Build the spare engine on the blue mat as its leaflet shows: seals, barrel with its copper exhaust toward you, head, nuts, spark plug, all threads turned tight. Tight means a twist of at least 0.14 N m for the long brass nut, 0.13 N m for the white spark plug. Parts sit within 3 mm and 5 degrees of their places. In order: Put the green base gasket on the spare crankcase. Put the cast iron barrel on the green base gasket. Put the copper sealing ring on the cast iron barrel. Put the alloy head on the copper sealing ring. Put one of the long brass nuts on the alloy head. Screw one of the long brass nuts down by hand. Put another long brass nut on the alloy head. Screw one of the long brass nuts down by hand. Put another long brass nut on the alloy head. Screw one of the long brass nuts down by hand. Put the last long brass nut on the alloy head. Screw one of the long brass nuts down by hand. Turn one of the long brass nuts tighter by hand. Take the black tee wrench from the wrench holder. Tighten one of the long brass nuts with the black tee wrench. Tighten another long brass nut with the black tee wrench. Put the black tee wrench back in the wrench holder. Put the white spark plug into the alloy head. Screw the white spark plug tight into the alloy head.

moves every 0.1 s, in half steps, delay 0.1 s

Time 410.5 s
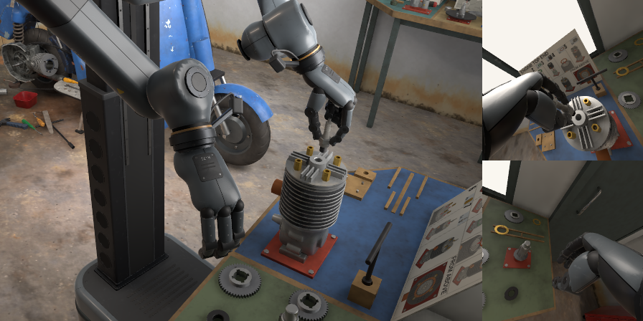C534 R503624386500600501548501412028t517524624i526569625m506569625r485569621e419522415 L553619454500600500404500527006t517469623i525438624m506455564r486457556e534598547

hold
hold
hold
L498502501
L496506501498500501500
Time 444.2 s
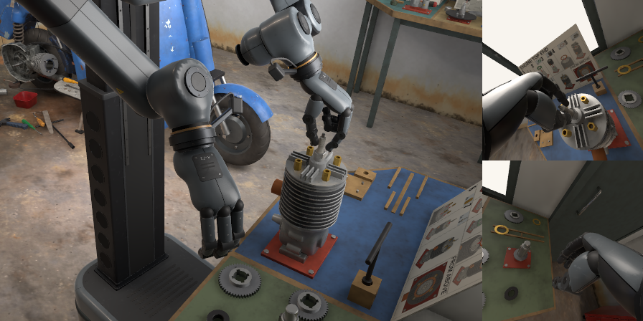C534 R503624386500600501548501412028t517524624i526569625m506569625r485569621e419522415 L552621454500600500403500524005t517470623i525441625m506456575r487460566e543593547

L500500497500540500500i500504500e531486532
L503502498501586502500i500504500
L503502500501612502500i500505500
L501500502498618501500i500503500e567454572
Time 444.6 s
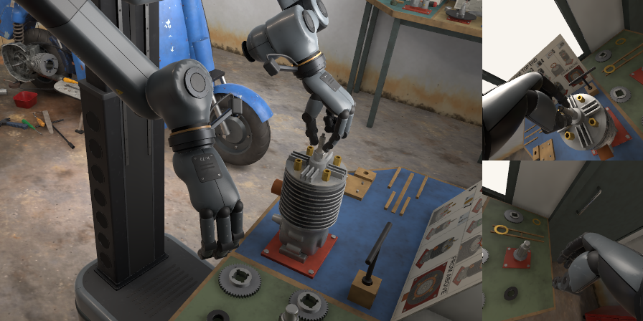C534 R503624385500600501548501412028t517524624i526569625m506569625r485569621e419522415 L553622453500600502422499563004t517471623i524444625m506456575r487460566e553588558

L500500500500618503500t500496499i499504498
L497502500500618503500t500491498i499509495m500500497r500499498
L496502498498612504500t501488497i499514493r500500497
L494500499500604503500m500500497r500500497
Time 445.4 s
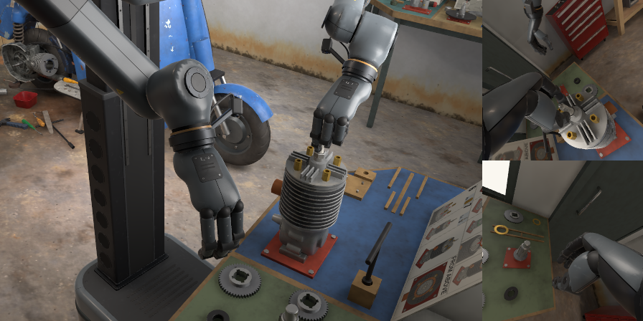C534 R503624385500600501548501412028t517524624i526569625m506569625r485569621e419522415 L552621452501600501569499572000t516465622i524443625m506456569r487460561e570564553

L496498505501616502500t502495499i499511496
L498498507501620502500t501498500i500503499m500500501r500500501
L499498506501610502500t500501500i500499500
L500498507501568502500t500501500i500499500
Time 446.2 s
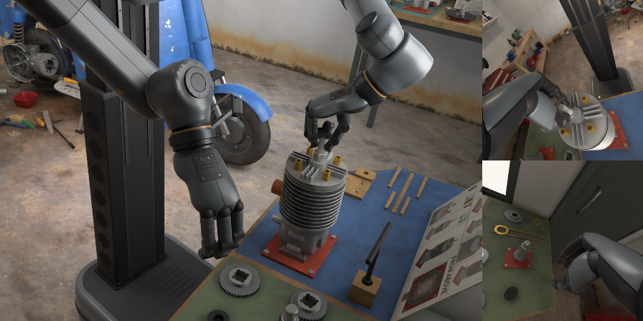C534 R503624385500600501548501413028t517524624i526569625m506569625r485569621e419522415 L552622452501600501600499500003t516468622i525440625m506456569r487460561e565561537

L504500502498384501500t501504501m500500505r500500504
L501500502498388501500i500498500r500500504
L497498500497392500500m500500502r500500503e504534589
L497498500497396500500m500500501e488546571
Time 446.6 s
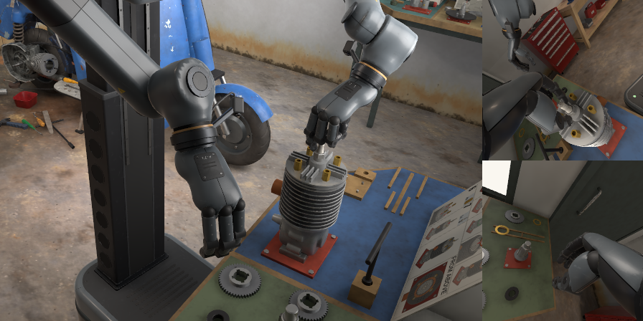C534 R504624386500600501548501413028t517524624i526569625m506569625r485569621e419522415 L553621452501600502566498575012t517473623i525433625m506456574r487460565e570567558

L498498501497396500500m500500501
L498498501497396500500
L497498502497388500500
L498498501499382498500
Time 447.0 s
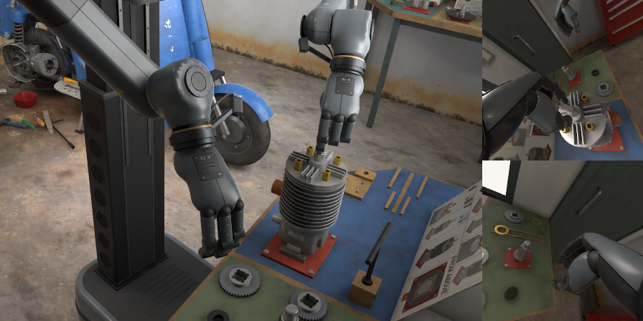C534 R503624386500600501548501412028t517524624i526569625m506569625r485569621e419522415 L553622453500600502493498600011t517473623i525434625m506456575r487460566e563579565

L498498501498380497500
L497496500499382496500t500497500i500503500
L496498501500382497500
L496498501500402497500t500496500i500504500
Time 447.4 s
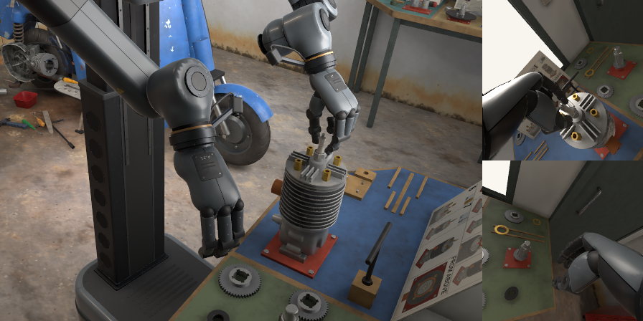C534 R503624386500600501548501412028t517524624i526569625m506569625r485569621e419522415 L553621454499600501418499557009t517471623i525435625m506456575r487460566e548592553

L497498502500448497500t500497500i500504500
L498498501500482497500t500497500i500504500
Lt500497500i500504500
L501500502500498500500t500501500i500504500
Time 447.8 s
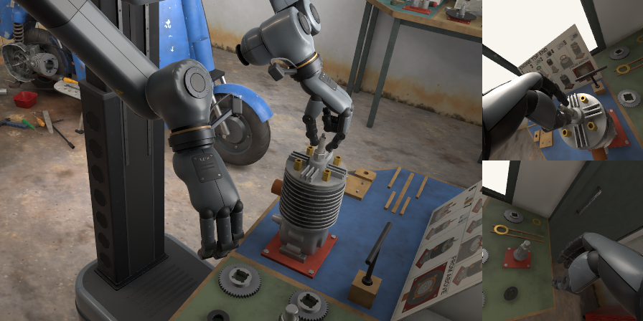C534 R503624385500600501548501412028t517524624i526569625m506569625r485569621e419522415 L552621454500600500403500525004t517468623i525440625m506456575r487460566e543593547

L500500500500498500500i500504500
Li500504500
Li500502500
Lt501495499i500504498m500500499
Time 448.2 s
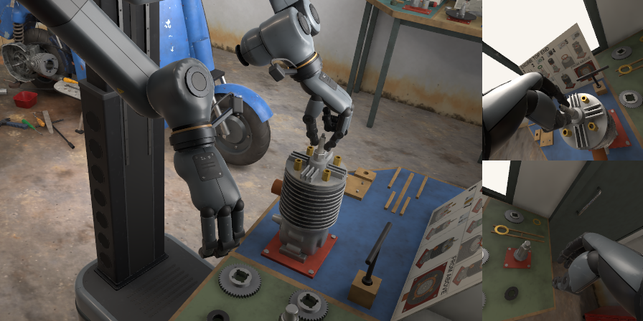C534 R503624385500600501548501412028t517524624i526569625m506569625r485569621e419522415 L552621454500600500403500524003t517469623i524444625m506456575r487460566e543593547

Lt501492498i500506497m500500497r500500497
Lt501494499i500504498
L500498500500504500500i500505498m500500497r500500497
L500496500500510500500m500500497r500500497
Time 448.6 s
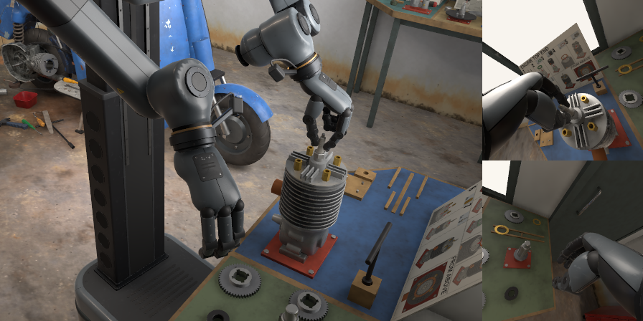C534 R503624385500600501548501412028t517524624i526569625m506569625r485569621e419522415 L552621454500600500403500525001t517467623i524444624m506456572r487460563e543593547

L500498500498544501500m500500497r500500497e535490536
L502498499498582501500t501494498m500500497r500500497
L503498500498598501500i500506498m500500497r500499497
L503500500498604501500t500492498i499508498m500500497e559458566
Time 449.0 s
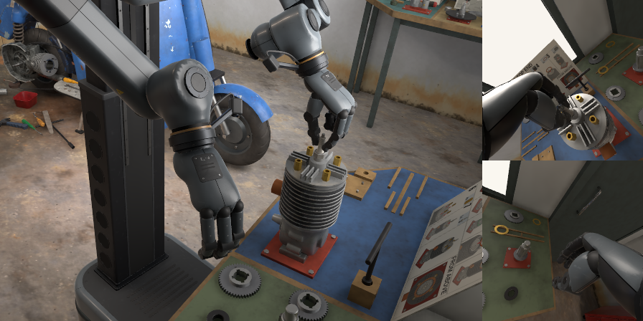C534 R503624385500600501548501412028t517524624i526569625m506569625r485569621e419522415 L552621453500600500428500570001t517467623i524444624m506456568r487459560e553589558

L502500499500604500500t500491498i499509497m500500497r500499498
L502500499500604500500t500490498i499511496r500499498
L500502500500604503500t501489497i499512495m500499498
L500502500500604503500t501491497i499510496r500499499
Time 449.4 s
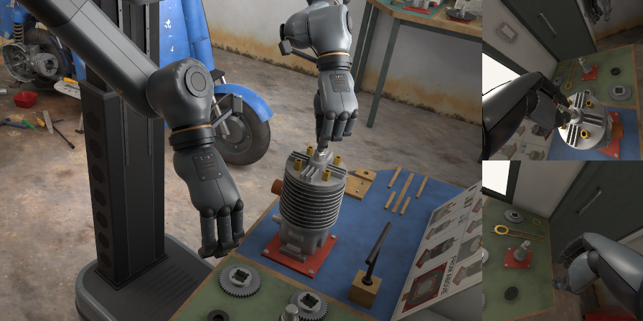C534 R503624385500600501548501412028t517524624i526569625m506569625r485569621e419522415 L552621453501600501499499600000t516466623i524444625m506456565r487458557e565577565

L502502499500600503500t501497499i500504499m500500501r500500501
L502502499500596503500t500501500i500499500m500501501
L502500499500564503500t500502500i500499500r500501501
L502498499501520502500t500501500i500501500
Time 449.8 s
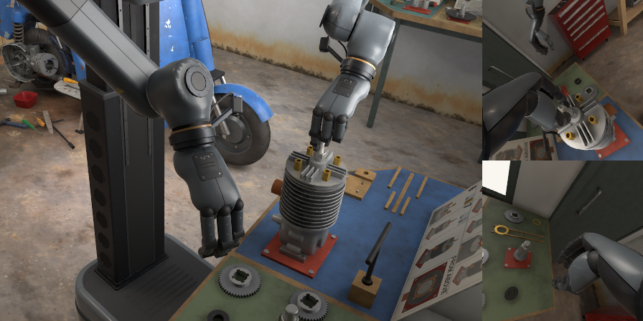C534 R503624385500600501548501412028t517524624i526569625m506569625r485569621e419522415 L552621452500600500559500580002t517468623i524442625m506456565r487458558e570566558

L502500503500470500500i500501500
L502502506500426500500t500503500i500497500
L502500506500406500500t500509500i501489499m500500504r500501503
L501498504500398500500t500508500i501487498m500500506r500501505e465562526
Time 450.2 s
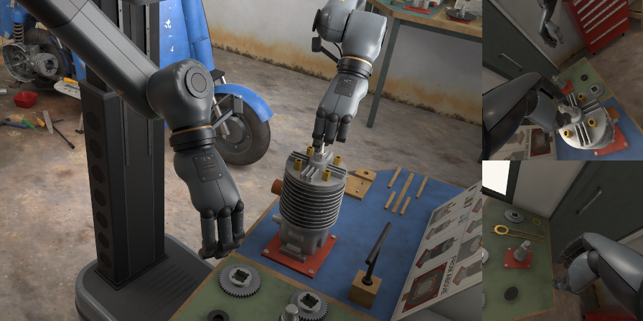C534 R503624386500600501548501413028t517524624i526569625m506569625r485569621e419522415 L553621453500600501519499598007t516471623i525438625m506456566r487459559e569570564

L498498501499396498500t500505500i501491499m500500506r500501506
L500500500499392498500i500497500m500500505r500500505
L498498501499386498500i500501501m500500504
L498498501499384498500r500500502
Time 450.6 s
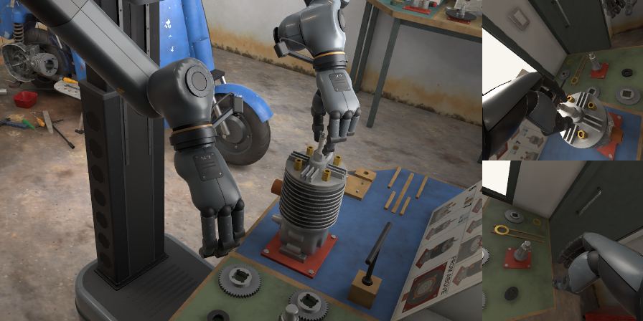C534 R503624385500600501548501412028t517524624i526569625m506569625r485569621e419522415 L553621454499600500443499582016t516476623i526430624m506456573r487460565e557585562

L497498502500406497500e449534438
L497500502500454497500r500500501
hold
L501500502502498499500
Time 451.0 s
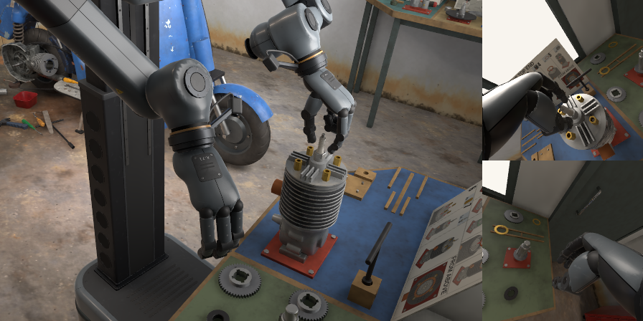C534 R503624385500600501548501412028t517524624i526569625m506569625r485569621e419522415 L552621454500600499414500551016t516476623i526431625m506456574r487460567e551590554

hold
hold
hold
hold
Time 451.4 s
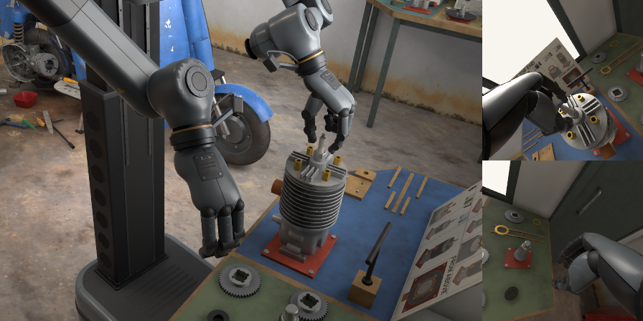C534 R503624385500600501548501412028t517524624i526569625m506569625r485569621e419522415 L552621454500600500414500551016t516476623i526431625m506456574r487460567e551590554

L499500498
hold
hold
hold
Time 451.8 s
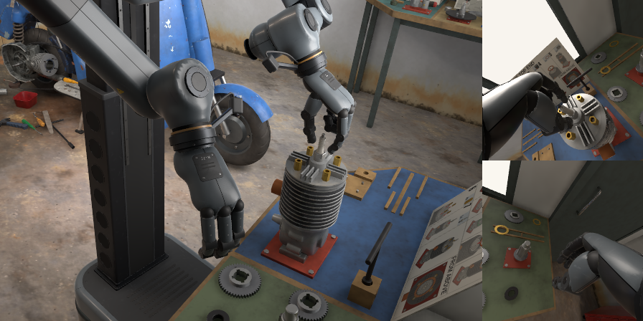C534 R503624386500600501548501412028t517524624i526569625m506569625r485569621e419522415 L552621454500600500414500551016t516476623i526431625m506456574r487460567e550590553

L500506500500498500500
L500514500t500501500
L500522500498498501500t501496499i500504499r500500499
L501524502t501499500i500501500r500500501
L500518503500498500500t501497500i500503500r500500499
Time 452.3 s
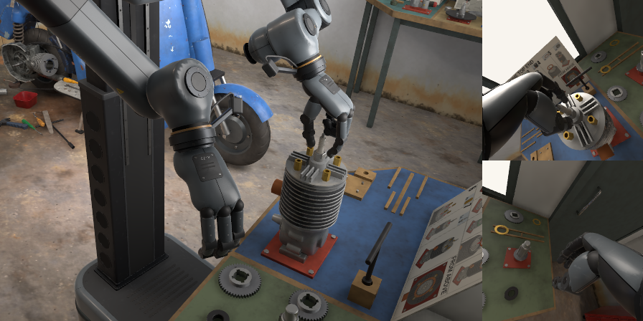C534 R503624385500600501548501412028t517524624i526569625m506569625r485569621e419522415 L552624453500600499413500550014t517475623i525433624m506456574r487460566e549591554

L500512500t500492499i499507498m500500497r500500498
L500506500t500501500i500499500m500500501r500500501
Lm500500501r500500501
Lt500503501i500498502
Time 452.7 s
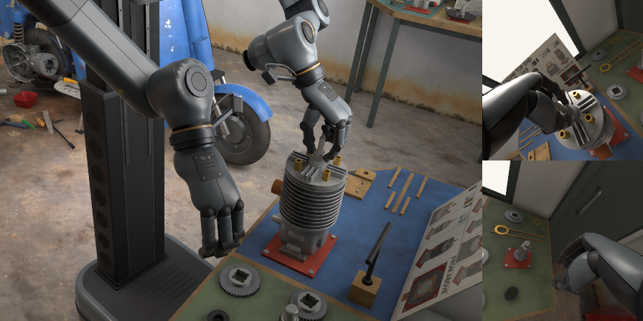C534 R503624386500600501548501412028t517524624i526569625m506569625r485569621e419522415 L552627454500600500413500549011t517473623i525435624m506456574r487460566e549591554

Lt500502501i500503501
Li500505500
Li499507500
Li500506500
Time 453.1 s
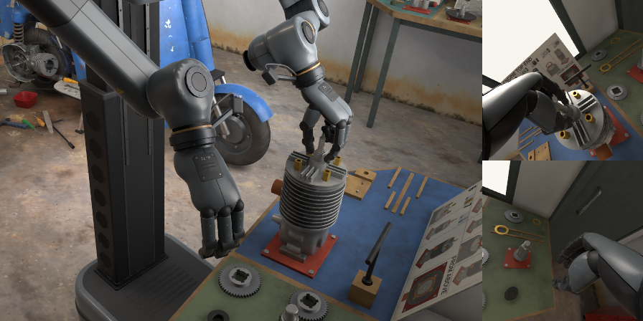C534 R503624385500600501548501412028t517524624i526569625m506569625r485569621e419522415 L552627454500600500413500549013t517476624i525437625m506456575r487460567e549591554

hold
Lt500492499i499506498m500500499r500500499
Lt501487497i499511495m500500497r500500497
Lt501483495i499515493
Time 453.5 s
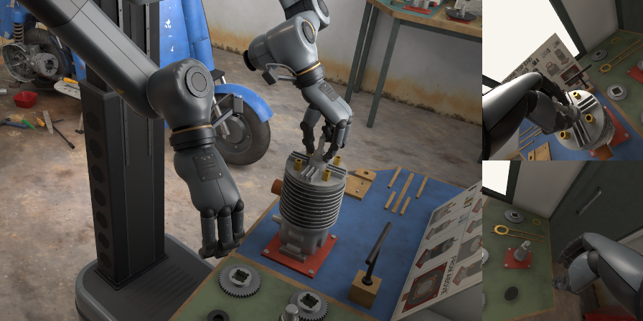C534 R503624385500600501548501412028t517524624i526569625m506569625r485569621e419522415 L552627453500600500413500549008t517473624i525440625m506456574r487460566e549591554

Lm500500497r500500497
Lt502486496i499516494m500500497r500500497
Lt502489497i499514495m500500497r500500497
Lt502494499i499509497m500500497r500500497
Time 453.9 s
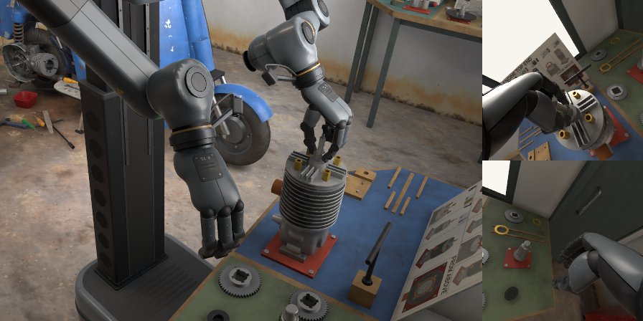C534 R503624385500600501548501412028t517524624i526569625m506569625r485569621e419522415 L552627453500600500413500549006t516471623i525440625m506456570r487460562e549591554

Lt502495500i499508498m500500497r500500497
Lt502495499m500500497
L498500501500504500500t502492498i499509497m500500497r500499498
L500500500500524500500t503488497i499514495m500499498
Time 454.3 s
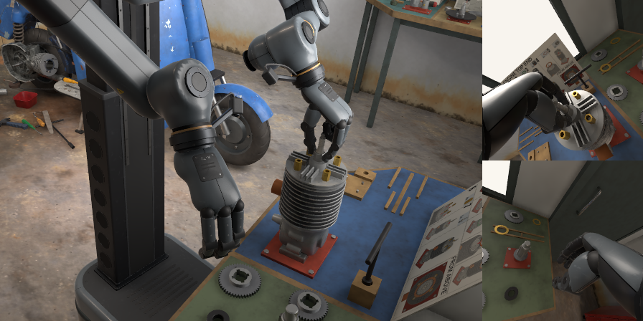C534 R503624385500600501548501412028t517524624i526569625m506569625r485569621e419522415 L552627453500600500413500549007t516472623i525440625m506456566r487460559e549591554

L500500500500544500500t503487496i499515494m500499498r500499499
L500500500500552500500t503486496i499516494r500499499
L500500500500554500500t502485496i498517493r500499499e537474532
L500500500498556501500t502482495i498520492r500499499
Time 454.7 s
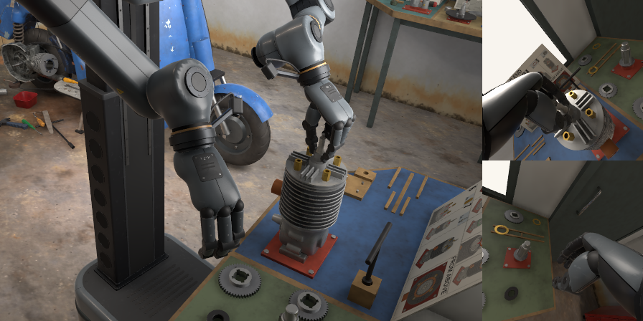C534 R503624385500600501548501412028t517524624i526569625m506569625r485569621e419522415 L552627453500600500433500575007t517471623i525440625m506455564r487458557e556587561

L500500500500556503500t503479494i498523490
L500500500501554502500t504476492i498525488
L500500500500552500500t506473490i498528486
L501500502498548501500t506471489i497530484
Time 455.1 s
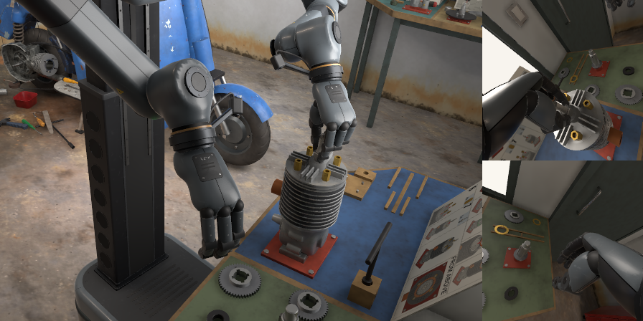C534 R503624385500600501548501412028t517524624i526569625m506569625r485569621e419522415 L552627453500600500469500595006t515470623i525441625m506455564r486457557e562580565

L501500502498540501500
L501500502500536500500
L503502500500536500500t507471489m500500499
L503502500500536500500
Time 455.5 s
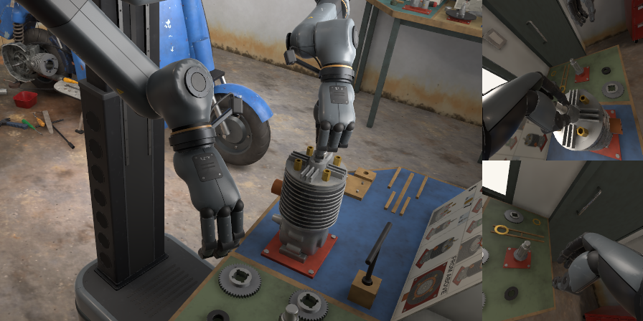C534 R503624385500600501548501412028t517524624i526569625m506569625r485569621e419522415 L552627452500600499500501600005t514470623i525441625m506455564r486457557e566574566

L501500502500536500500
L503502500501536502500e519464486
L503502500503536500500
L501502502502536499500t509471488
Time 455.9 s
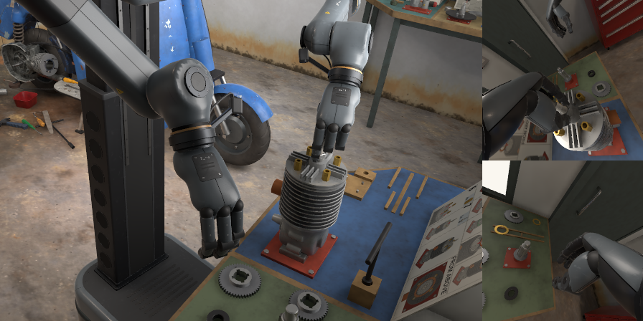C534 R503624385500600501548501412028t517524624i526569625m506569625r485569621e419522415 L552627452499600500527501596005t514470623i525441625m506455563r486457557e570567563

L503502500500536500500
L503502500500536500500
L501502502500536500500
L501502502500536500500
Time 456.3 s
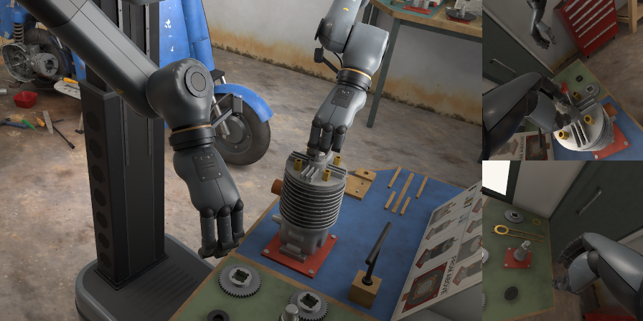C534 R503624385500600501548501412028t517524624i526569625m506569625r485569621e419522415 L552627452500600499551501586005t515470623i525441625m506455563r486457557e571564559

L501502502501536502500
L500502500503536500500
L500502500502536499500
L501502502500536500500
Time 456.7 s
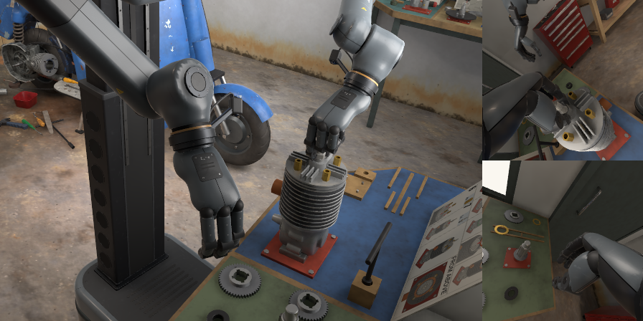C534 R503624385500600501548501412028t517524624i526569625m506569625r485569621e419522415 L552627452500600500573500569006t515470623i525441625m506455563r486457557e570563553

L500500500500536500500
L500500500500536500500
L500500500500536500500t508474490i498527486
L500500500500536500500t508478493i498523489
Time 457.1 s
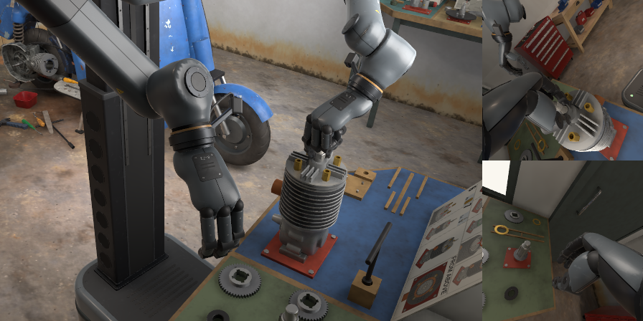C534 R503624385500600501548501412028t517524624i526569625m506569625r485569621e419522415 L551627452499600499589501546006t515470623i525441625m506455563r486457557e569563546

L500500500500536500500t508475491i498526487e490488463
L500500500500536500500t506482494i498521491
L501502502502536499500t505487497i499516494
L501500502502534499500t505485496i499517493
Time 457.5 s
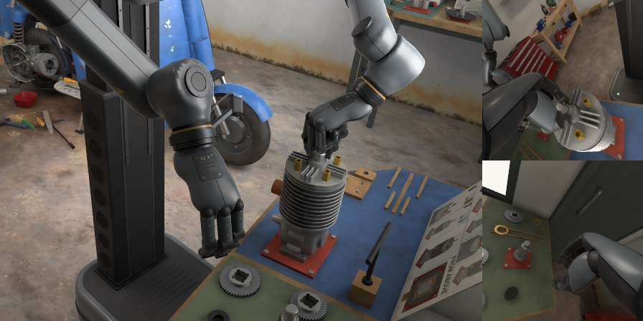C534 R503624385500600501548501412028t517524624i526569625m506569625r485569621e419522415 L551627452499600499598501520007t518471623i525441625m506455563r486457557e566561537

L501500502500532500500t504485496
L501500502500520500500t503481494i498520491
Lt503483495i499519492
Lt502484496i498517493
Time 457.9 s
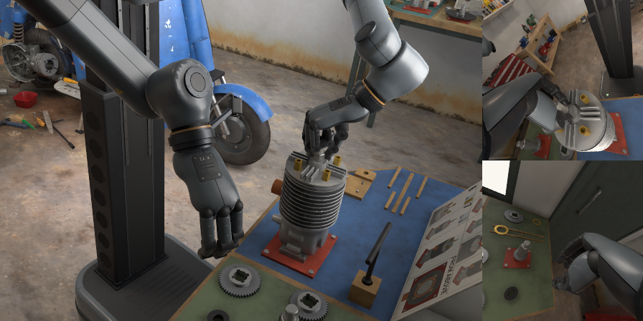C534 R503624385500600501548501412028t517524624i526569625m506569625r485569621e419522415 L551627452499600500600501501007t519471623i525441625m506455563r486457557e564560533

Lt503481494i498520491
L501500502500502500500t503477492i498524488
L501500502500514500500t504474491i498527487
L501500502500526500500t505471489i498529485
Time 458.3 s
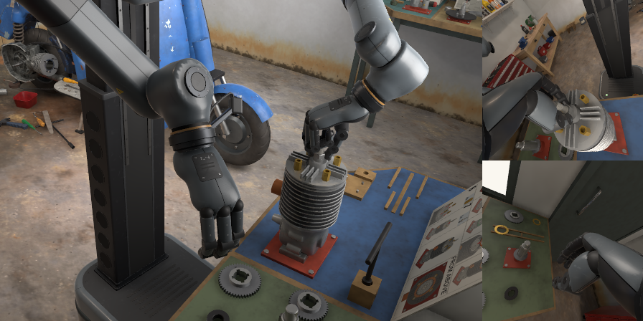C534 R503624385500600501548501412028t517524624i526569625m506569625r485569621e419522415 L551627452499600500600501499007t518471623i525441625m506455563r486457557e563560532

L501500502500532500500t505470488i498530484
L501500502499530498500
L501500502499518498500
hold
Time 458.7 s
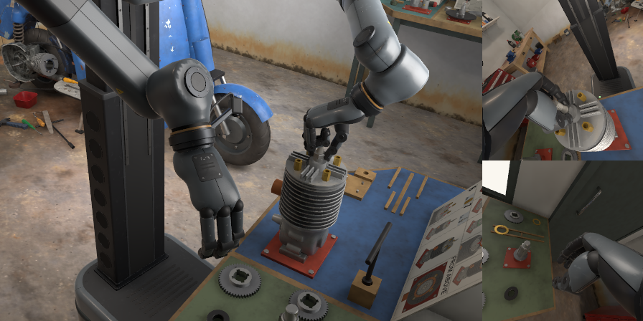C534 R503624385500600501548501412028t517524624i526569625m506569625r485569621e419522415 L550627452499600499598500478006t519471623i525441625m506455563r486457557e560559527

hold
L501500502502508499500
L501500502502514499500
L501500502500516500500
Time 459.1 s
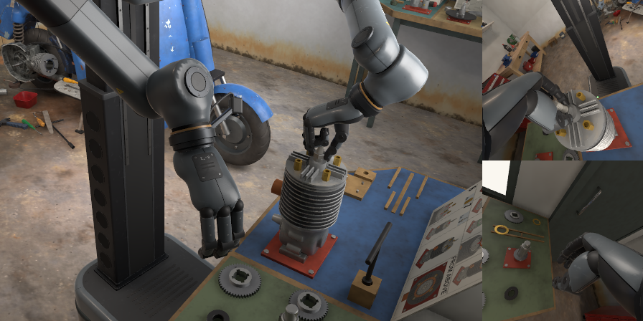C534 R503624385500600501548501412028t517524624i526569625m506569625r485569621e419522415 L550627452500600500596500473006t519471623i525441625m506455563r486457557e559559525

L501500502500516500500
L502500503500510500500t502470488
hold
hold
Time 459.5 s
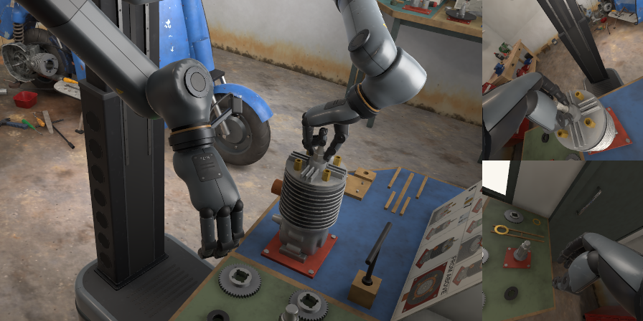C534 R503624385500600501548501412028t517524624i526569625m506569625r485569621e419522415 L550627452500600500594500466006t519471623i525441625m506455563r486457557e558559524

hold
L503500500t501484496i499516494
Lt501500500i500501500
Lt500501500i500499500
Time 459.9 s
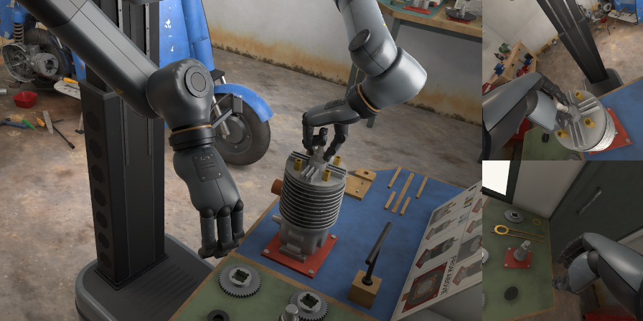C534 R503624385500600501548501412028t517524624i526569625m506569625r485569621e419522415 L550627452500600500594500466007t519471624i525440625m506455563r486457557e558559523

Lt500502500i500499500
Li500499499
Lt500503499i500499499
Lt500506500i501493499m500501504r500501504
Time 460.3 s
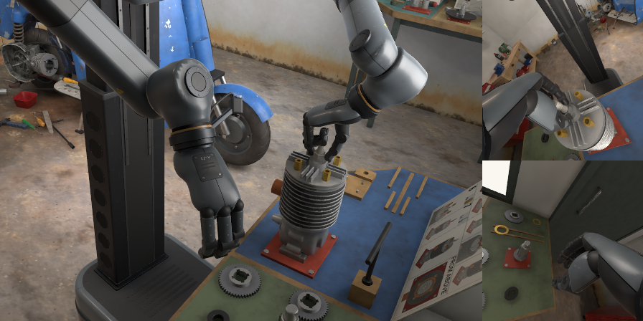C534 R503624385500600501548501412028t517524624i526569625m506569625r485569621e419522415 L551627452500600500594500465011t519473624i525437625m506455563r486457557e557559523

Lt499503500i501492499m500502507r500502506
Li501495500m500501508r500502507
Lm500499506r500501505
L498496501t499500500i500501500m500500505r500500504
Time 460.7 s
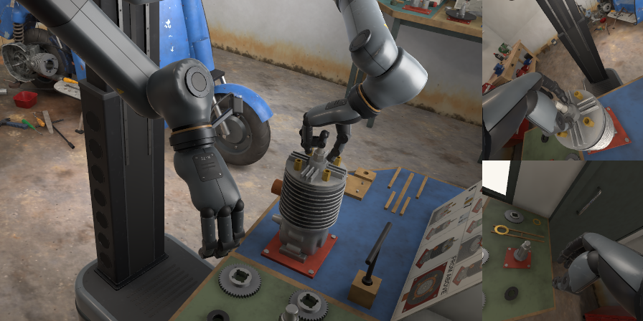C534 R503624385500600501548501412028t517524624i526569625m506569625r485569621e419522415 L551627452500600500594500465017t518477623i526430625m506457570r487460563e557558523

L498490501t499500500i500501500m500499505
L501482502m500500503
L501474502m500500501
L500462500e514478505
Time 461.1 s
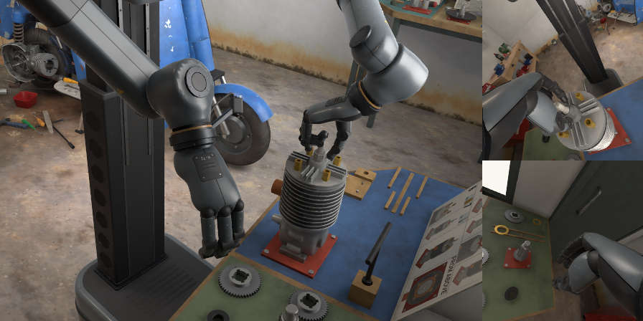C534 R503624385500600501548501412028t517524624i526569625m506569625r485569621e419522415 L551624452500600500594500465017t517477623i526431625m506456576r487459566e559557524

L500444500
L500436500500496500500t500501500i500499500
L500440500503488500500
L502450503504478502500t500502500i500498500
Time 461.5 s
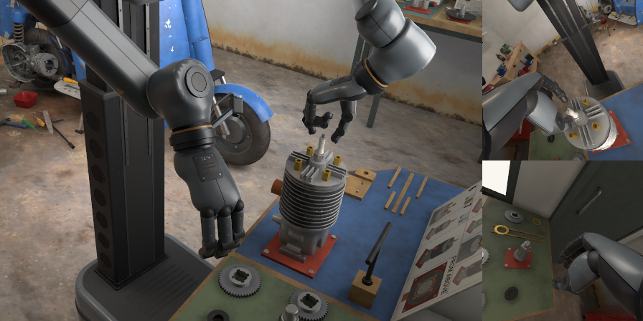C534 R503624385500600501548501412028t517524624i526569625m506569625r485569621e419522415 L551612452500600500595500468017t517477623i526430625m506456575r487459566e563552526

L508464507504470502500
L520480517504462505500t500502500i500498500
L536498531503454508500t500502500
L546510541504450509500t500503500i500497500e533510578
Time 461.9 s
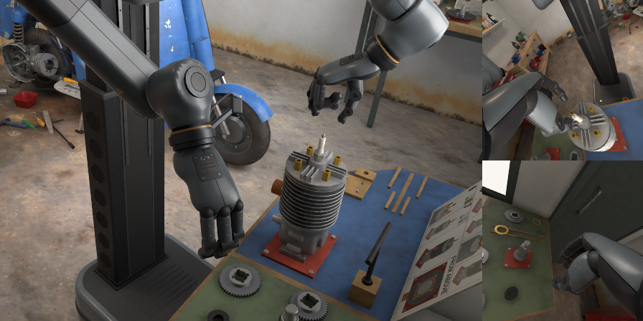C534 R503624385500600501548501412028t517524624i526569625m506569625r485569621e419522415 L554605455497600502600503492020t517479623i526428625m506456575r487459566e569552536

L552514549504446509500e532508586
L554514549504444509500t500503500i500497500e527506592
L554514549503442510500
L554514549503442510500t500504500i500497500
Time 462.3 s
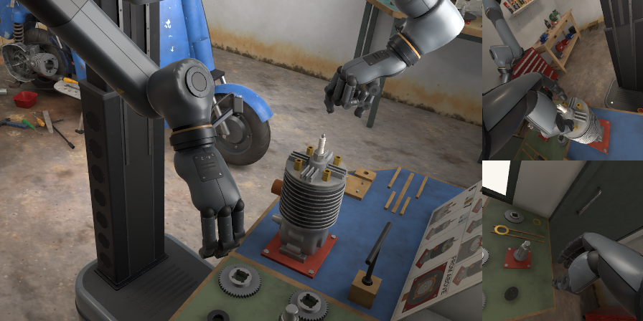C534 R503624386500600501548501413028t517524624i526569625m506569625r485569621e419522415 L565608465489599503594509534025t517482623i526425625m506456575r487459566e575554556

L554514549503442510500t500503500
L554516549504444509500t500503500i500497500
L556516551504442509500t500502500
L553514550504442509500t500503500i500497500e496486581
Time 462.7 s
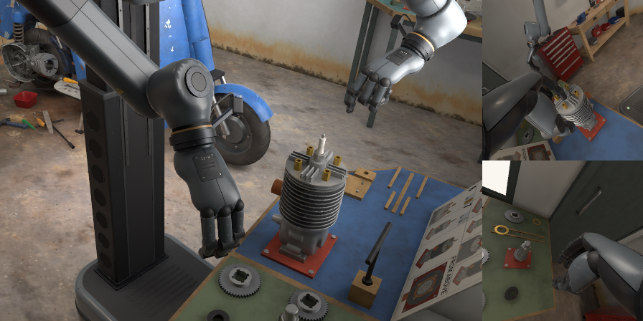C534 R503624386500600501548501412028t517524624i526569625m506569625r485569621e419522415 L577611476482598499569514571030t517485623i526422625m506456575r487459566e575554575

L554514552504442509500e492484576
L553516550503444510500t500504500i500497500e488482571
L553516550503442510500
L549514546503446508500t500503500i500497500
